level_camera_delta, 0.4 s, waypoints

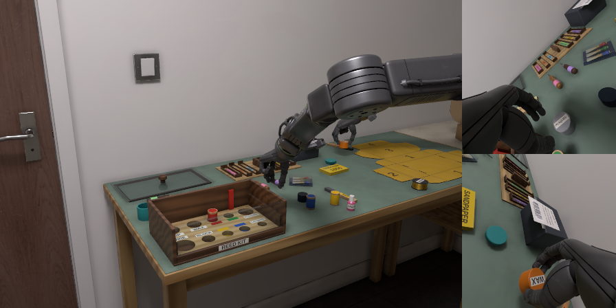R 443 438 1515, 4 99 13, -96 0 27, 30, tips 13 19 104, 20 61 105, 5 62 105, -9 36 47, -18 35 43. L 122 415 1042, -4 100 5, 50 6 -86, 31, tips 13 -18 104, 20 -61 105, 5 -61 105, -8 -34 55, -18 -33 50. Base. Camera 500, 0 31 95, 100 0 0

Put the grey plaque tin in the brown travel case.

R501500500499500500485t500509499i499496499m500495499r500499500l500500500 L504505501501502500501t499499500i500498500l500501500 B500500500
